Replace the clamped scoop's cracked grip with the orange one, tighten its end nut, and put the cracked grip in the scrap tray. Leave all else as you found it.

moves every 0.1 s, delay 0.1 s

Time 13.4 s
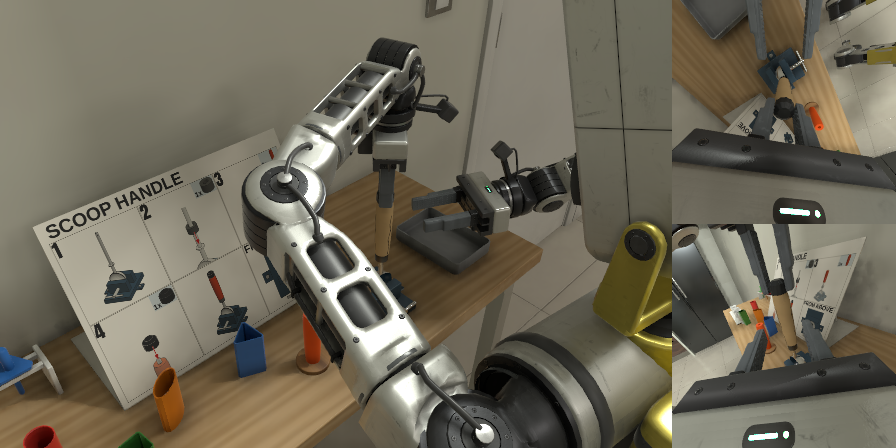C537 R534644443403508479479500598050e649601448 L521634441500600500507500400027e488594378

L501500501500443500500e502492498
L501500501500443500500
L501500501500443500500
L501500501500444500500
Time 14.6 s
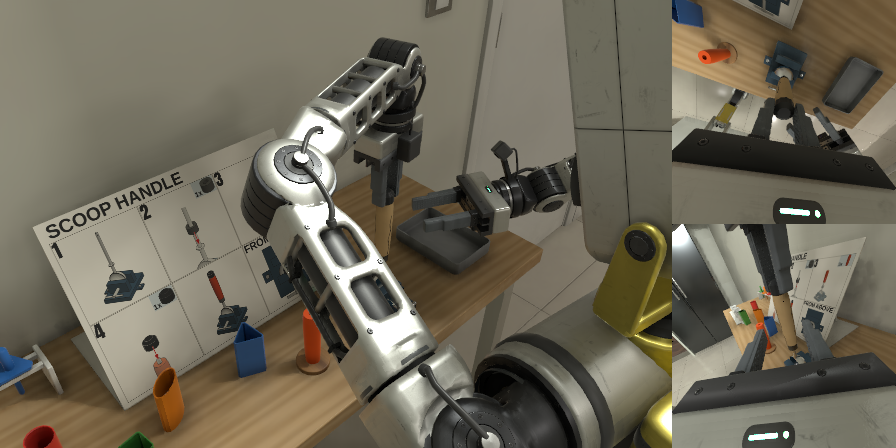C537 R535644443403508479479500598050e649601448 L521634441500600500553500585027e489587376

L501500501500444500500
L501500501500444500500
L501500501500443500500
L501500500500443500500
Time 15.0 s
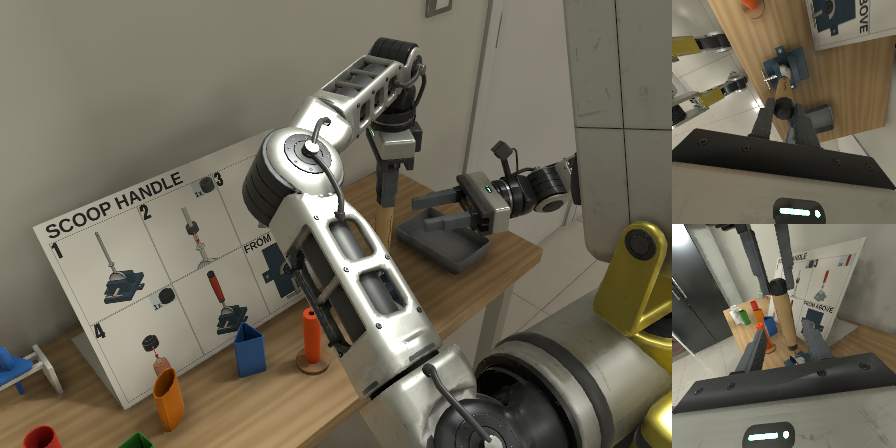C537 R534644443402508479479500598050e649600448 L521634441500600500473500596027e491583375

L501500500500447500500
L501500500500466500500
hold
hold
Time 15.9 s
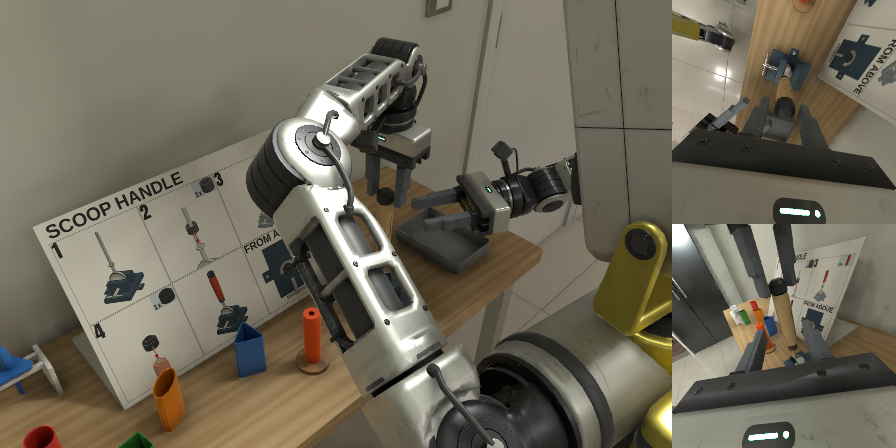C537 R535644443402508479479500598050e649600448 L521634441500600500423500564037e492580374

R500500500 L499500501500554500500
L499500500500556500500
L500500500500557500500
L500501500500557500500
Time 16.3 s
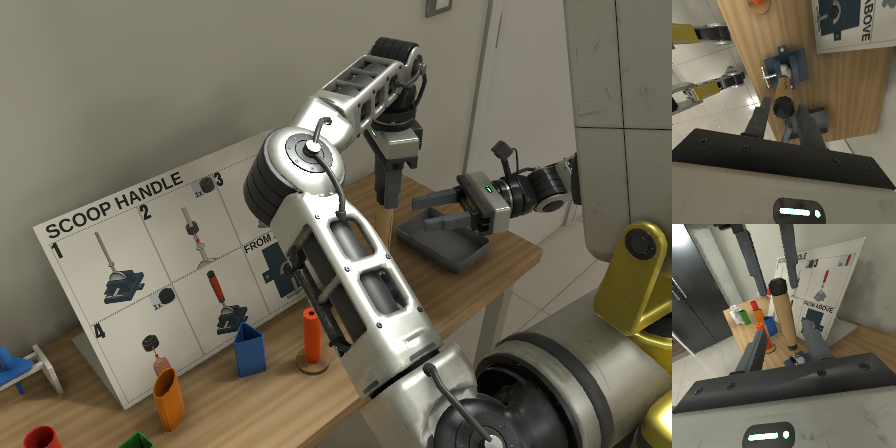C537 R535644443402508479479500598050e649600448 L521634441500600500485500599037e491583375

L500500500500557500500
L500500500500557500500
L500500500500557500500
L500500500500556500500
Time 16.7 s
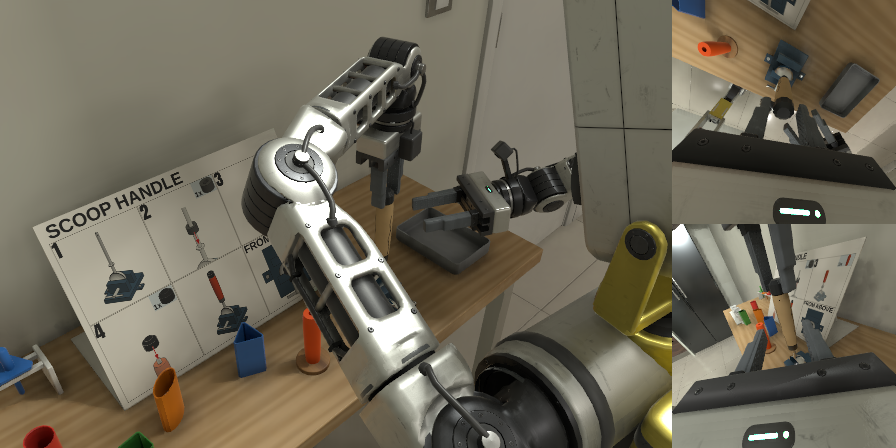C537 R535644443403508479479500598050e649600448 L521634441500600500563500577037e489587376

L500500500500556500500
L500500500500557500500e499503500
L500501500500557500500
L500500500500557500500
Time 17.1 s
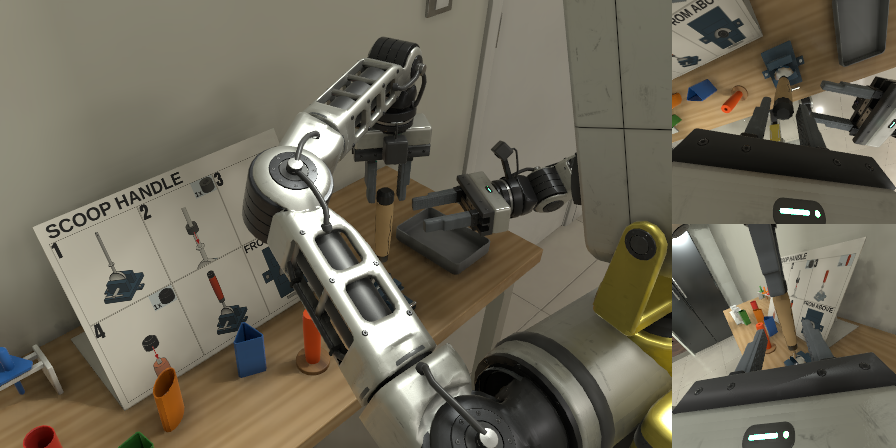C537 R535644443402508479479500598050e649601448 L521634441500600500600500505037e489589377

L500500500500557500500
L500500500500556499500
L500500500500556499500
L500500500500557500500
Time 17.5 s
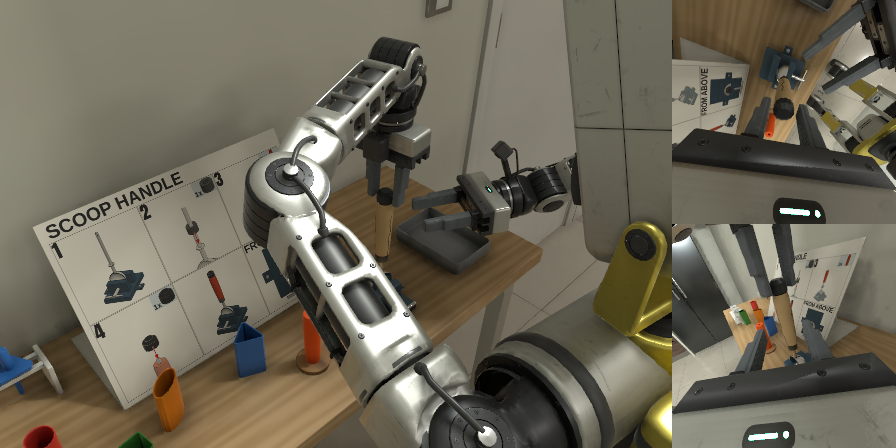C537 R535644443403508479479500598050e649601448 L521634441500600500571500429037e488592377

L500500500500557500500
L501500500500557500500
L500500500500556500500
L500500500500557500500
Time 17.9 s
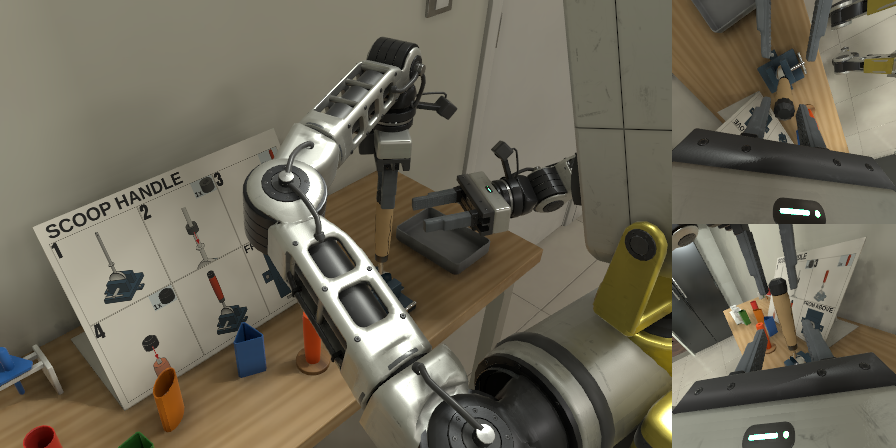C537 R535644443402508479479500598050e649601448 L521634441500600500495500400037e488594378

L500500500500557500500
L500501500500557500500
L500500500500556500500
L500500500500556500500
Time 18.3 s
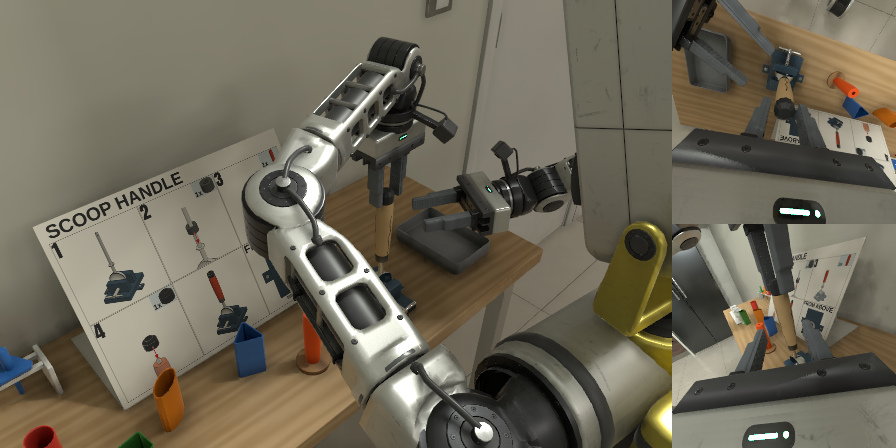C537 R535644443402508479479500598050e649601448 L521634441500600500422500437037e488596379

L500500500500557500500
L500500500500553500478
L500500500500534500500
L501500500500510500500
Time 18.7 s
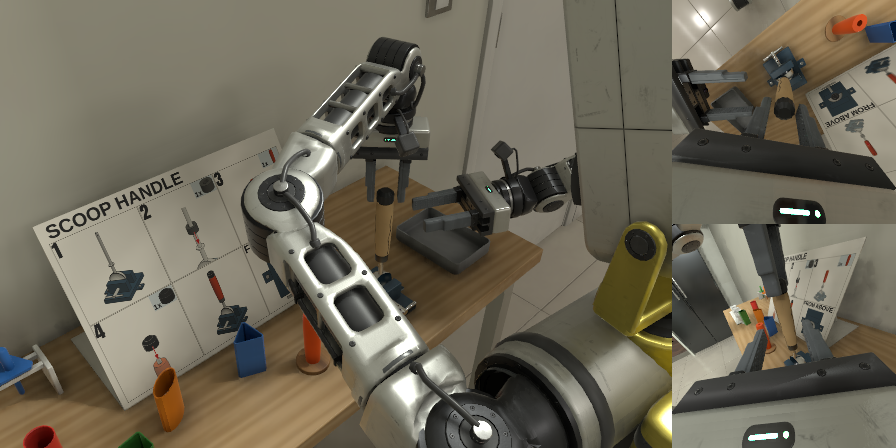C537 R535644443403508479479500598050e649601448 L521634441500600500401500513027e488597379

L501500500500480500500
L501500500500456500500
L501500500500445500500
L501500500500443500500e501493499
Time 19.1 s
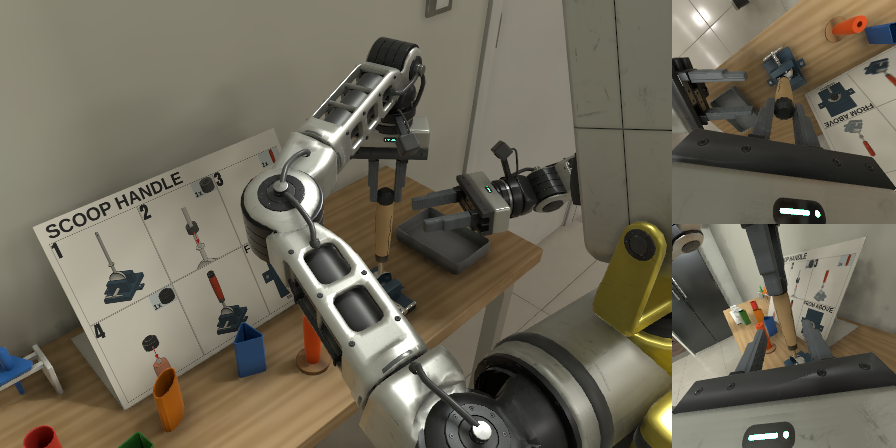C537 R535644443403508479479500598050e649601448 L521634441500600500400500493026e488597379

L501500500500443500500
L501500500500443500500
L501500500500443500500
L501500500500443500500
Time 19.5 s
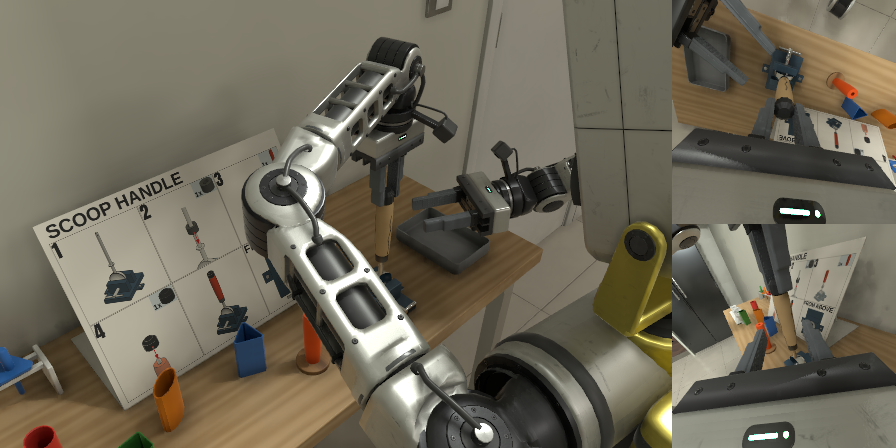C537 R535644443403508479479500598050e649601448 L521634441500600500439500421026e488595378

L501500500500443500500
L501500500500444500500
L501500501500444500500
L501500501500443500500
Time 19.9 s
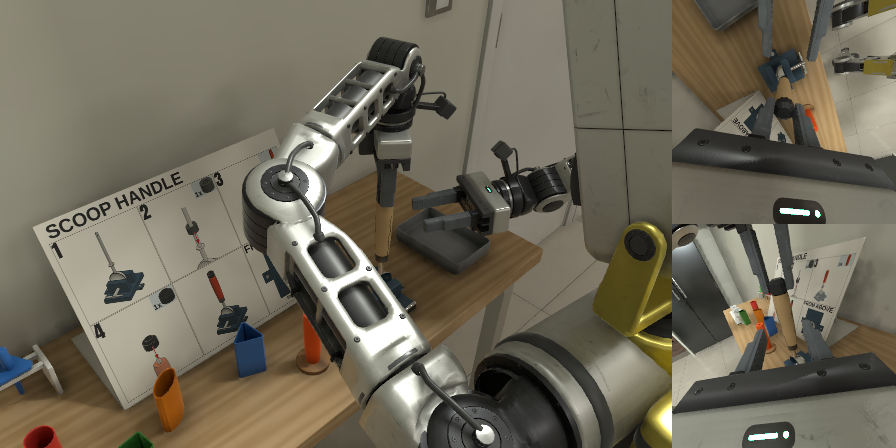C537 R535644443403508479479500598050e649601448 L521634441500600500517500402026e488593378

L501500501500443500500
L501500501500443500500
L501500501500443500500
L501500501500443500500
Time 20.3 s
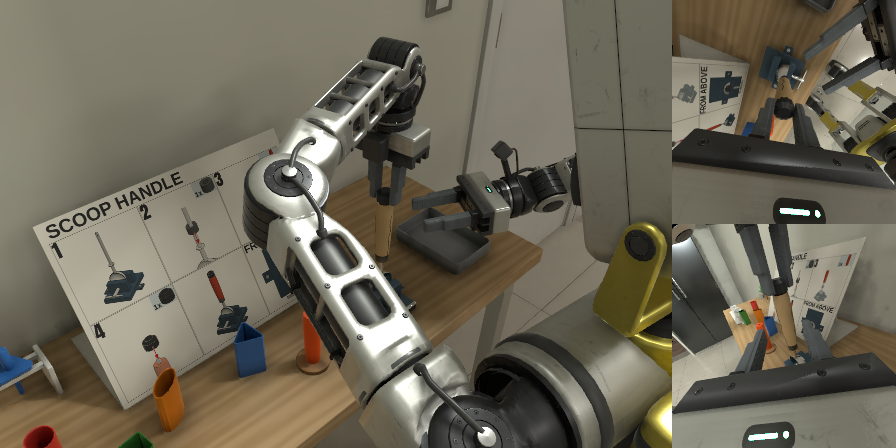C537 R535644443403508479479500598050e649601448 L521634440500600500585500447026e488591377

L501500501500444500500e502491497
L501500501500444500500
L501500501500443500500
L501500501500443500500
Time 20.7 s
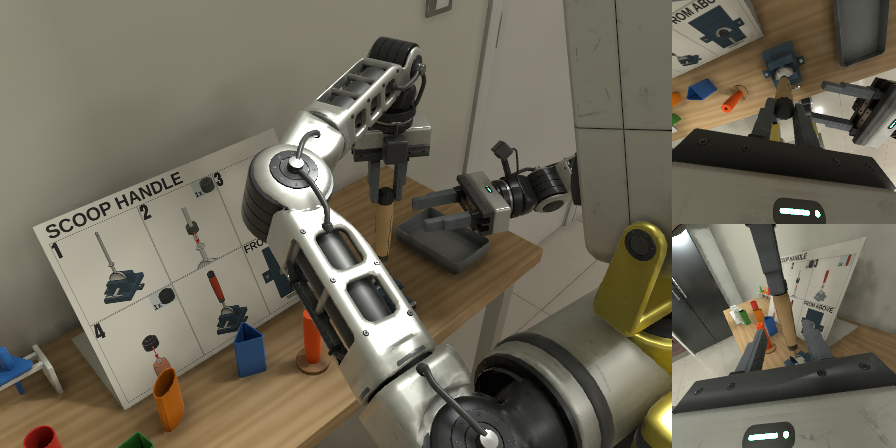C537 R535644443403508479479500598050e649601448 L521634440500600500596500527026e489588377

L501500501500443500500
L501500501500443500500
L501500501500443500500
L500500501500444500500
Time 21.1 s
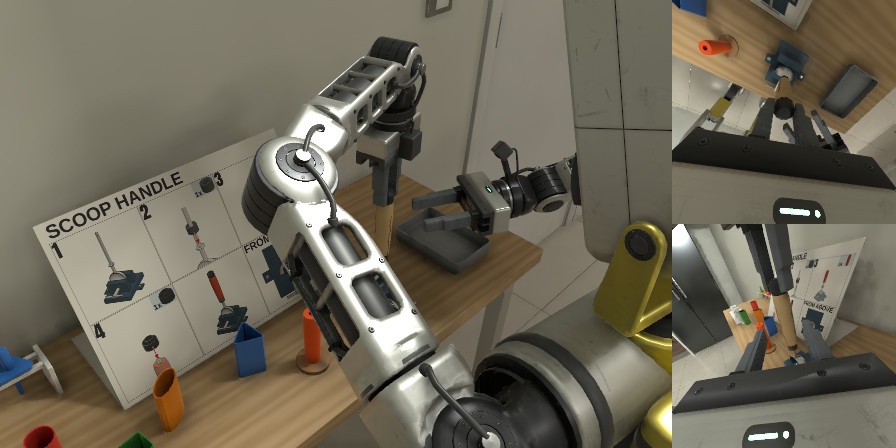C537 R535644443403508479479500598050e649601448 L521634440500600500544500590026e490586376

L500500501500444500500
L500500501500443500500
L501500501500443500500
L501500500500447501500
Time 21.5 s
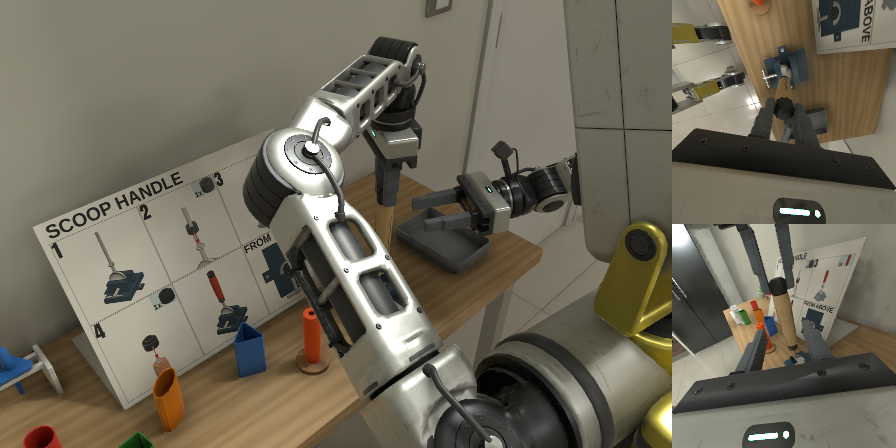C537 R535644443403508479479500598050e649601448 L521634441500600500464500593026e491583375

L501500500500466500500
hold
hold
L501500500500500500500
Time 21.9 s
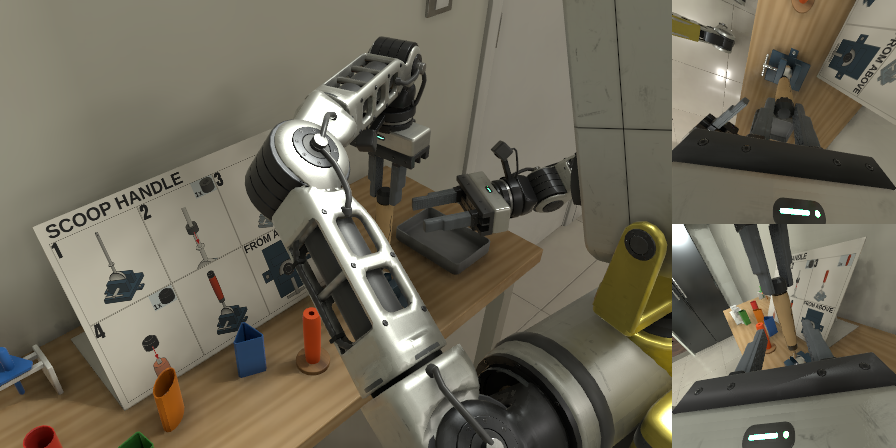C537 R535644443403508479479500598050e649601448 L521634441500600500423500563026e492580374

hold
hold
L501500500500500500515
L501500500500504500511
L500500500500523500500
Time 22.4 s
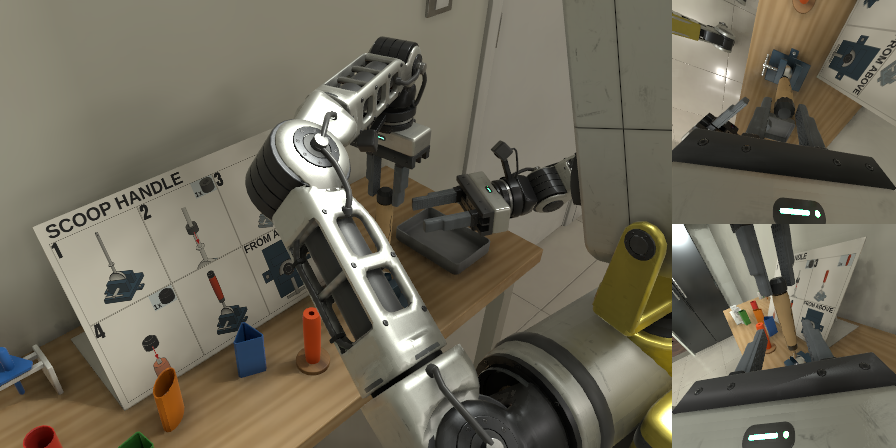C537 R535644443403508479479500598050e649601448 L521634441500600500423500563041e492580374

L499500500500544500500
L499500500500555500500
L500500500500556500500
L500500500500556500500e498505501
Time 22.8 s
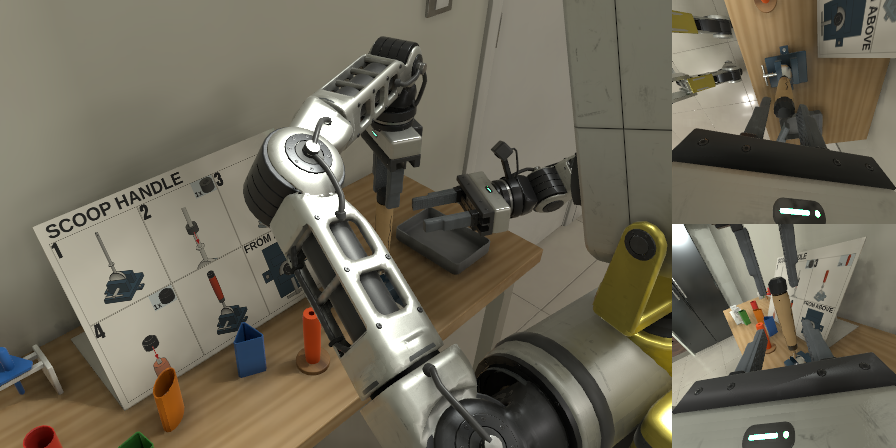C537 R535644443403508479479500598050e649601448 L521634441500600500475500597037e491583375

L500501500500557500500
L500500501500557500500
L500500500500557500500
L500500500500557500500
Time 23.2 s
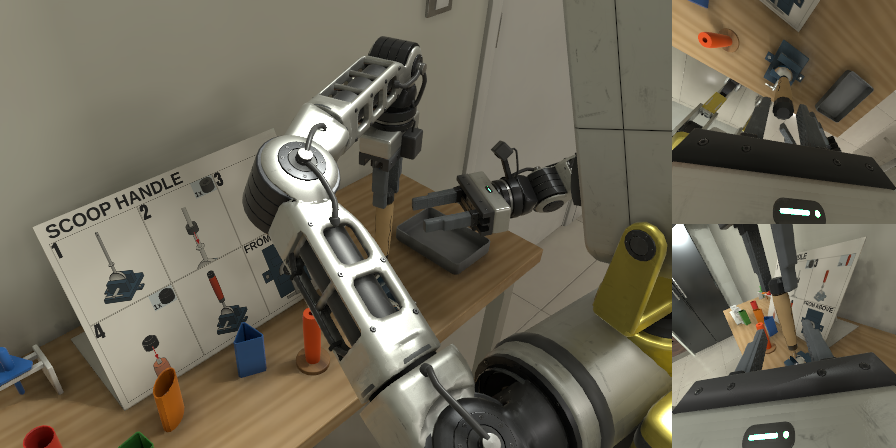C537 R535644443403508479479500598050e649601448 L521634441500600500555500583037e490586376

L500500500500557500500
L500500500500556500500
L500500500500556500500
L500500500500557500500
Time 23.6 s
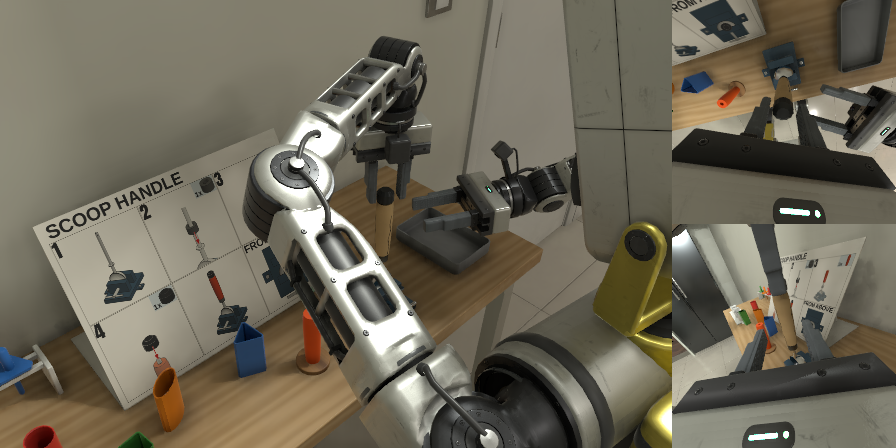C537 R535644443402508479479500598050e649601447 L521634441500600500599500515037e489589377

L500500500500557500500
L500500500500557500500
L500501500500557500500
L500500500500557500500
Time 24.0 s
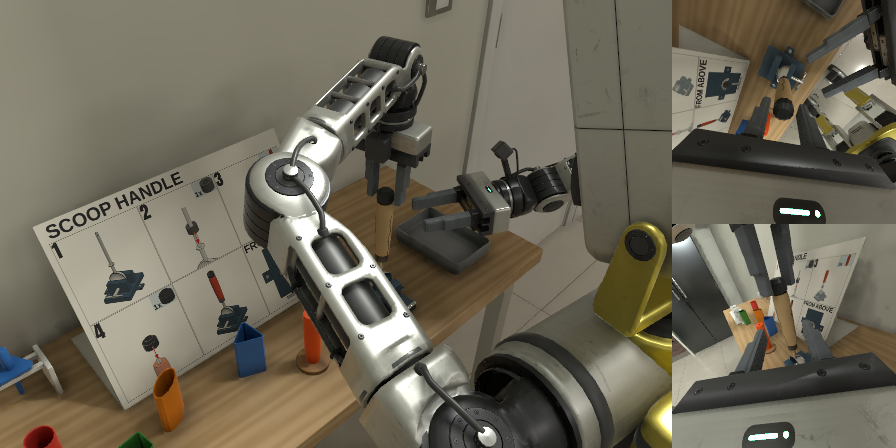C537 R535644443402508479479500598050e649601447 L521634441500600500577500436037e488591377

L500500500500556500500
L500500500499556500500
L500500500499557500500
L500500500500557500500
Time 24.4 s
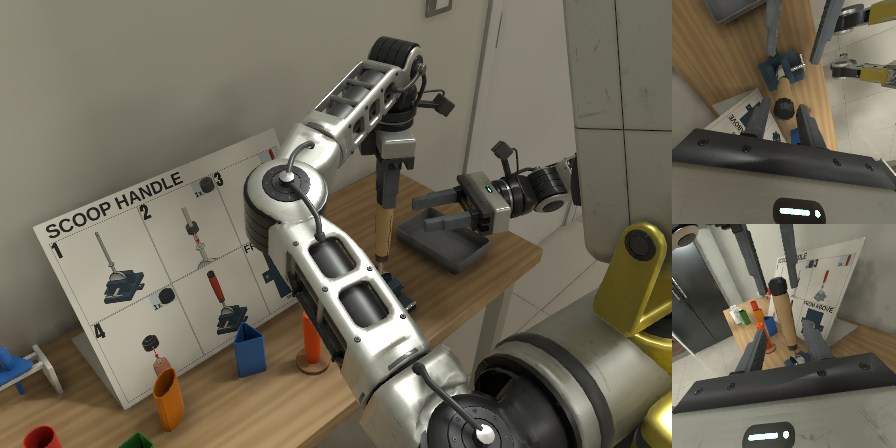C537 R535644443402508479479500598050e649601447 L521634441500600500505500400037e488594378

L500500500500557500500
L500500500500557500500
L500500500500557499500
L500500500500556500500
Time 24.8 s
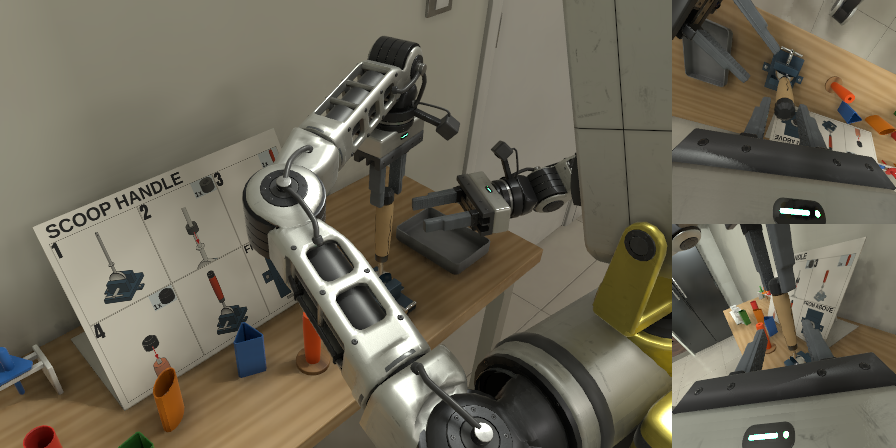C537 R535644443402508479479500598050e649601447 L521634441500600500429500430037e488596379

L500500500500556500500
L501500500500557500500
L500501500500553500478
L500501500500534500500
